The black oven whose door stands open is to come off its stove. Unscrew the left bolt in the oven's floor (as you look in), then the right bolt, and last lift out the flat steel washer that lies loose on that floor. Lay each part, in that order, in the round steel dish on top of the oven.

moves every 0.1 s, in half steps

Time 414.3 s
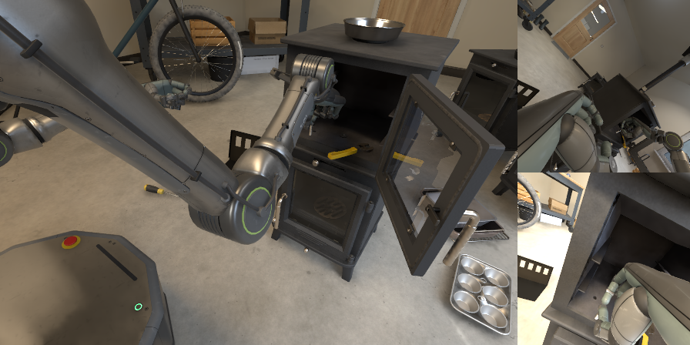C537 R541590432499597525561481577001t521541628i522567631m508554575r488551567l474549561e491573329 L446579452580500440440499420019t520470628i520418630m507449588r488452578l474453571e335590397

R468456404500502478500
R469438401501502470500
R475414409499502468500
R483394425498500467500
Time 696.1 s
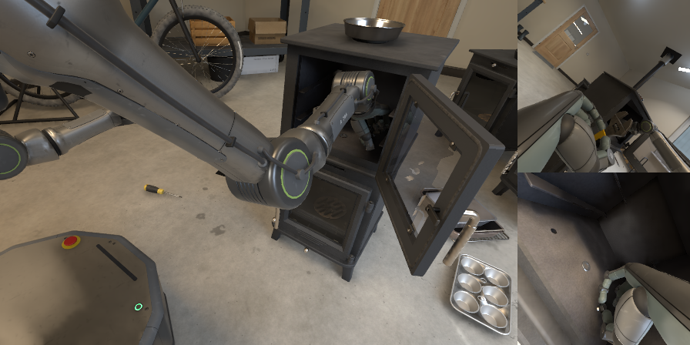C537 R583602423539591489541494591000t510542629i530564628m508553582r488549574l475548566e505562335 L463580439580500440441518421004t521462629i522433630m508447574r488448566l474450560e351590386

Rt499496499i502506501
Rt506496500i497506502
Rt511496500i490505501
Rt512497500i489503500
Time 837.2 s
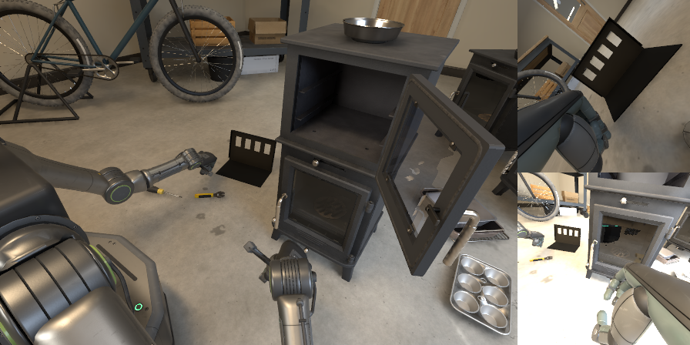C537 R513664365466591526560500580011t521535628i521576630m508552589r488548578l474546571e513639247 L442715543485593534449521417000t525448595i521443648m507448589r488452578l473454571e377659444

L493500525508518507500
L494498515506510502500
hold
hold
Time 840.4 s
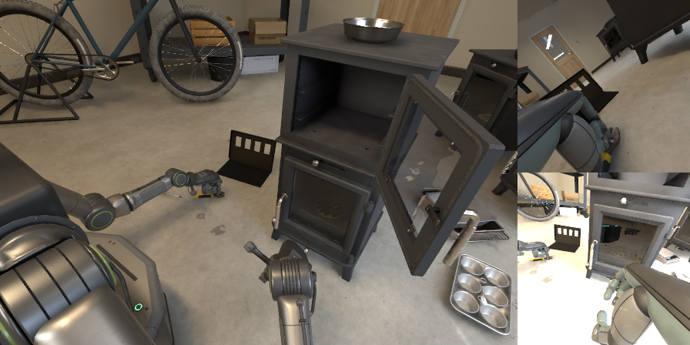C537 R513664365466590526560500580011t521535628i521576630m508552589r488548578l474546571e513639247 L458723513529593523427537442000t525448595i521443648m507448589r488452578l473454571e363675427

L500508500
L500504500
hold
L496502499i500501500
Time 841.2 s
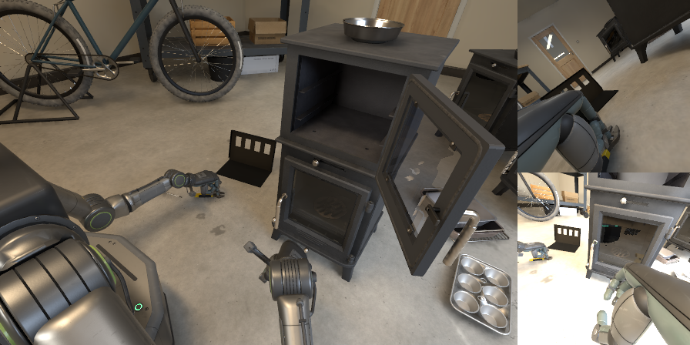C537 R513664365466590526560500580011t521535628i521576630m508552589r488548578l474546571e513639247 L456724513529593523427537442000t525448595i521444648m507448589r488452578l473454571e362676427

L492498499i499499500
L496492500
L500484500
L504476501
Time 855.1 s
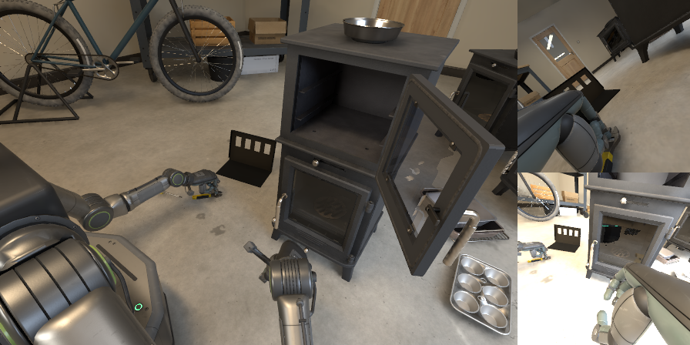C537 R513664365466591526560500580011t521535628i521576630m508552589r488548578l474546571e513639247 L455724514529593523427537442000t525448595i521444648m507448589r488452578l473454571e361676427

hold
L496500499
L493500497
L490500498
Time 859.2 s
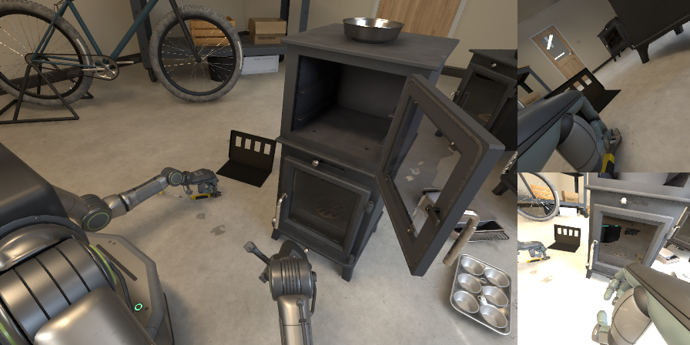C537 R513664365466591526560500580011t521535628i521576630m508552589r488548578l474546571e513639247 L453723513529593523427537442000t525448595i521443648m507448589r488452578l473454571e360677427

L502510501503500499500
L500508500
hold
hold
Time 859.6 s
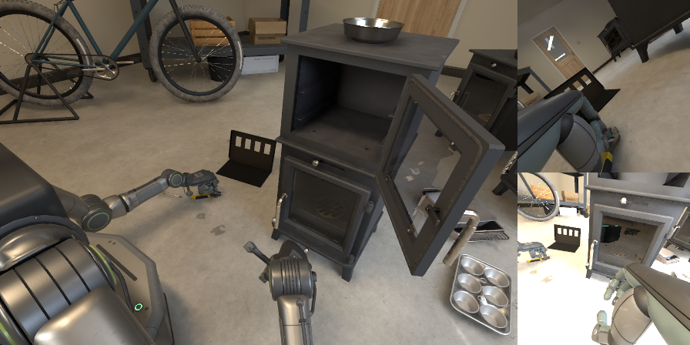C537 R513664365466591526560500580011t521535628i521576630m508552589r488548578l474546571e513639247 L454724514530592524427538443000t525448595i521443648m507448589r488452578l473454571e360677427

L496500499
L493500497
L491500496
L488500498
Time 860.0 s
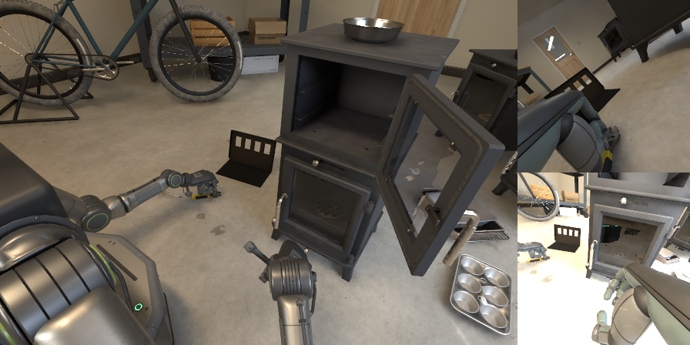C537 R513664365466590526560500580011t521535628i521576630m508552589r488548578l474546571e513639247 L453724513530592524427538443000t525448595i520443648m507448589r488452578l473454571e359677426

L490498498
hold
L498490499
L500482500
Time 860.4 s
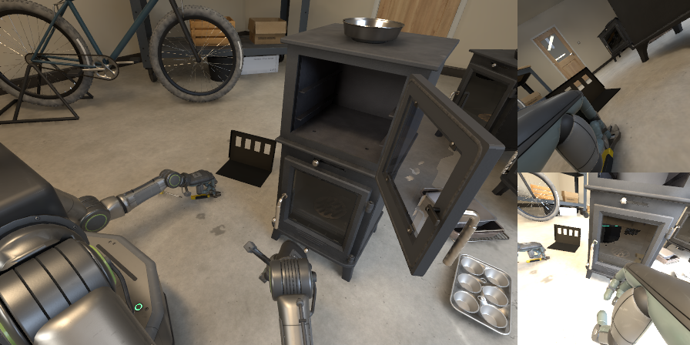C537 R513664365466590526560500580011t521535628i521576630m508552589r488548578l474546571e513639247 L452723513530592524427538443000t525448595i520443648m507448589r488452578l473454571e358678426

L504476501
L508474501
hold
hold
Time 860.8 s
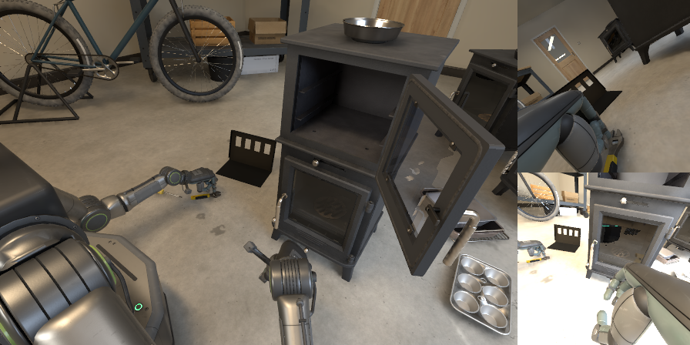C537 R513664365466590526560500580011t521535628i521576630m508552589r488548578l474546571e513639247 L453720513530592524427538443000t525448595i521443648m507448589r488452578l473454571e359677426

hold
L500496500
hold
hold
L489484517
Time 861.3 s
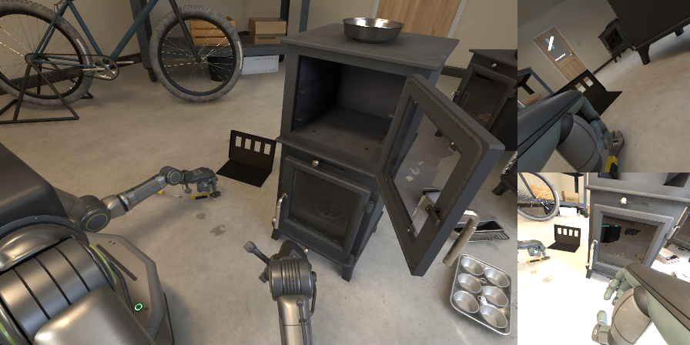C537 R513664365466590526560500580011t521535628i521576630m508552589r488548578l474546571e513639247 L453720513530592524427538443000t525448595i521443648m507448589r488452578l473454571e359677426

L477474532501498503500
L469472548501488509500
L465480553503478516500
L465488557505472521500
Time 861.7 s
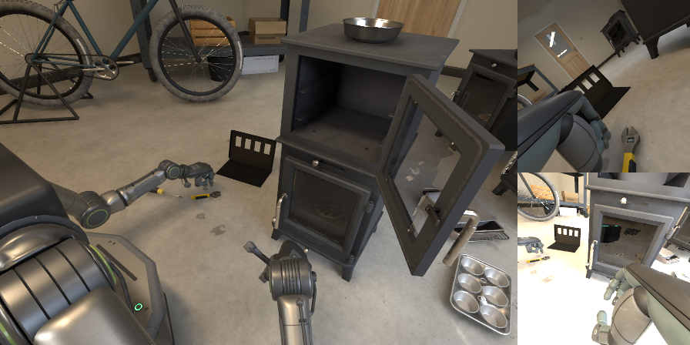C537 R513664365466591526560500580011t521535628i521576630m508552589r488548578l474546571e513639247 L448717520523594526430535438000t525448595i521443648m507448589r488452578l473454571e358676430

L465492559507468522500
L464494561508466524500
L464496561508464524500
L464494561508464524500
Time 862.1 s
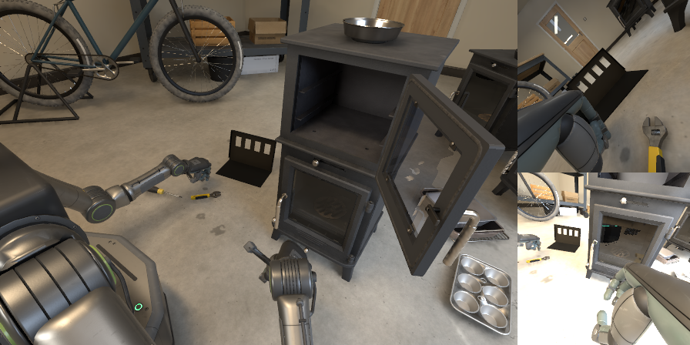C537 R513664365466591526560500580011t521535628i521576630m508552589r488548578l474546571e513639247 L441716530506595532438529427000t525448595i521443648m507448589r488452578l473454571e361673434

L465496559508464524500
L465494559510466525500
L466494556508468524500
L471496549507472522500
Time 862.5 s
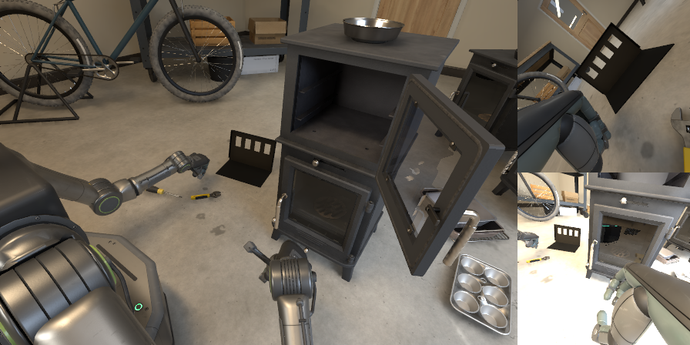C537 R513664365466591526560500580011t521535628i521576630m508552589r488548578l474546571e513639247 L435716540488593535449524418000t525448595i521443648m507448589r488452578l473454571e367668438

L477496538506478517500
L486496525
hold
hold
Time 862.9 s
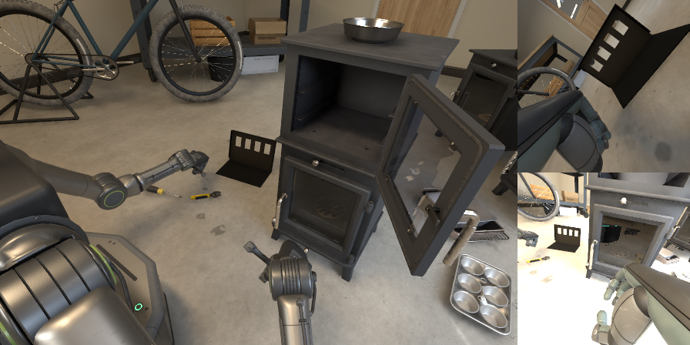C537 R513664365466591526560500580011t521535628i521576630m508552589r488548578l474546571e513639247 L432715544480591535453523415000t525448595i521443648m507448589r488452578l473454571e371664441

hold
hold
L509502482498508495500
L521504463496516488500
L530508443494524483500
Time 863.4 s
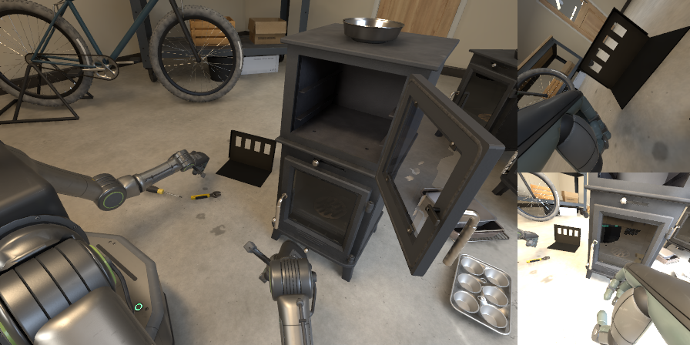C537 R513664365466590526560500580011t521535628i521576630m508552589r488548578l474546571e513639247 L433716542483592535451523416000t525448595i521443648m507448589r488452578l473454571e370665440

L536508432493530478500
L540510429494534476500
L540510428493536474500
L541510426493536474500
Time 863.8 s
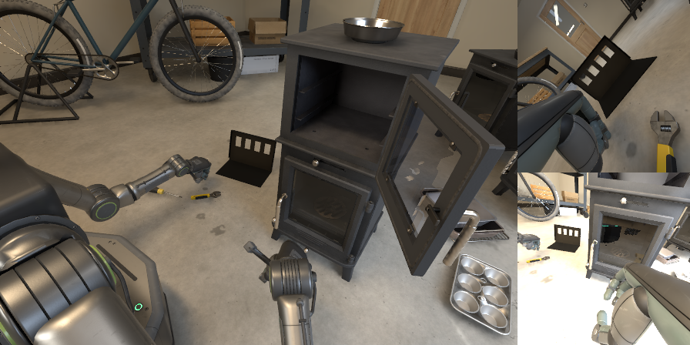C537 R513664365466590526560500580011t521535628i521576630m508552589r488548578l474546571e513639247 L440717531499594534440527424000t525448595i521443648m507448589r488452578l473454571e365672433

L541510426491536473500
L541510426491536473500
L540510429493534474500
L535508441494528476500
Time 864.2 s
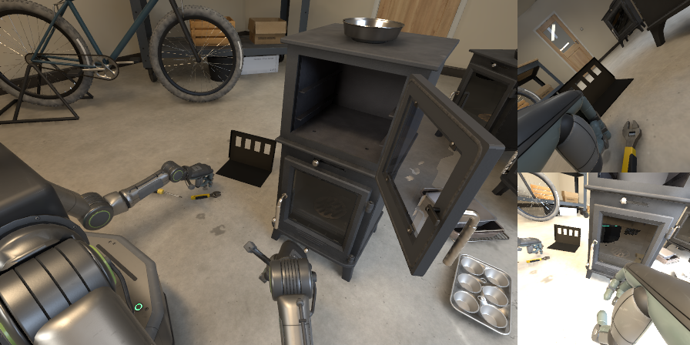C537 R513664365466590526560500580011t521535628i521576630m508552589r488548578l474546571e513639247 L448719519518594528431533436000t525448595i521443648m507448589r488452578l473454571e360676428

L529506453494522481500
L517502472496514488500
L508502486
hold
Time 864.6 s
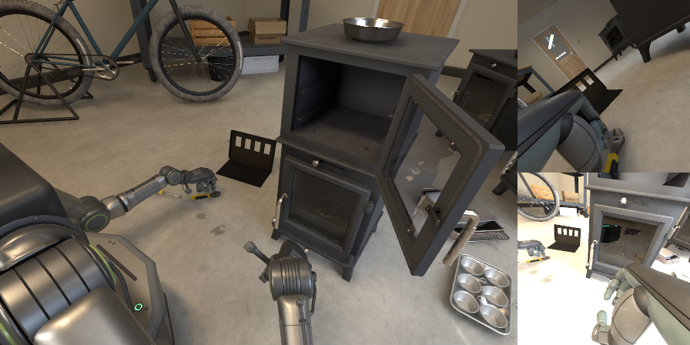C537 R513664365466590526560500580011t521535628i521576630m508552589r488548578l474546571e513639247 L452720513528593524428537442000t525448595i521443648m507448589r488452578l473454571e359678426

hold
hold
hold
L504506501499502497500
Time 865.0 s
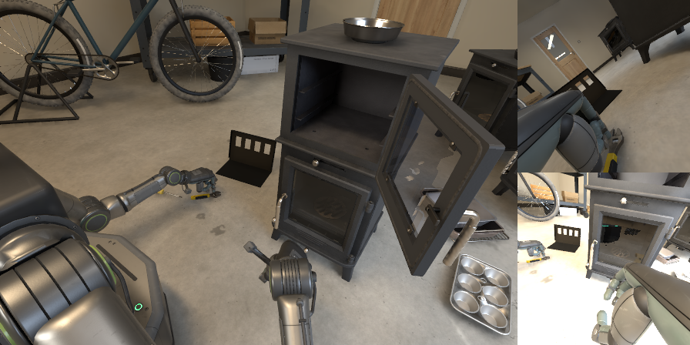C537 R513664365466590526560500580011t521535628i521576630m508552589r488548578l474546571e513639247 L452720513529593524428537442000t525448595i521443648m507448589r488452578l473454571e358678426

L507516503
L507520503
L504516500500502500500
L503512499
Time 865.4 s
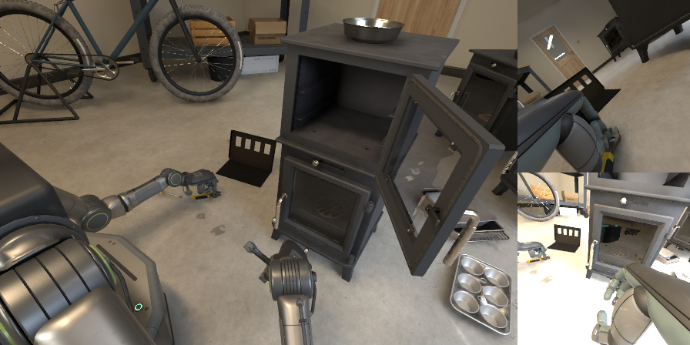C537 R513664365466590526560500580011t521535628i521576630m508552589r488548578l474546571e513639247 L453723513529593523427537443000t525448595i521443648m507448589r488452578l473454571e359677427

L500508500
hold
hold
L496500499
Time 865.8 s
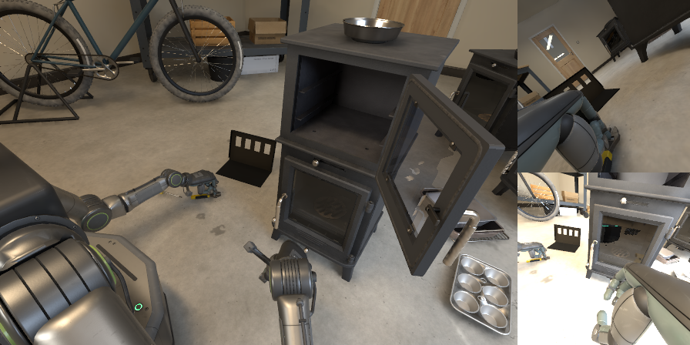C537 R513664365466591526560500580011t521535628i521576630m508552589r488548578l474546571e513639247 L453724513529593523427537443000t525448595i521443648m507448589r488452578l473454571e359677427

L493500497
L491500496
L488500498
L490500498
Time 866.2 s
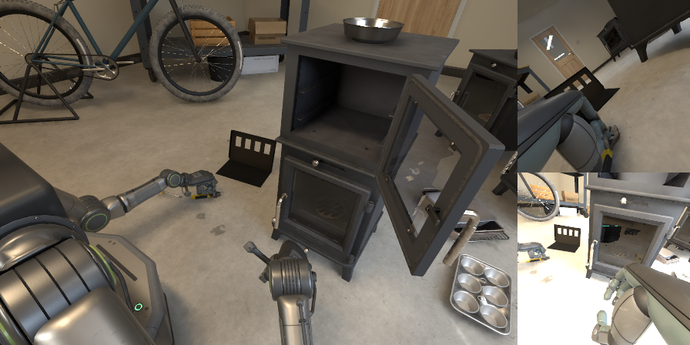C537 R513664365466590526560500580011t521535628i521576630m508552589r488548578l474546571e513639247 L452724513529593523427537443000t525448595i520443648m507448589r488452578l473454571e358677426

L493498497
L498490499
L500482500
L506476502
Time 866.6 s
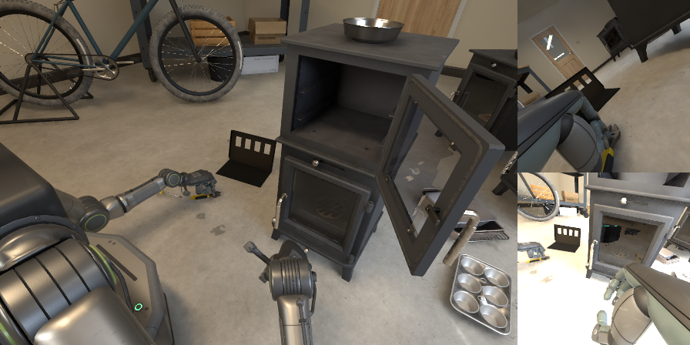C537 R513664365466590526560500580011t521535628i521576630m508552589r488548578l474546571e513639247 L451723513529593523427537443000t525448595i521443648m507448589r488452578l473454571e358678426

L507474503
L508480501
hold
hold
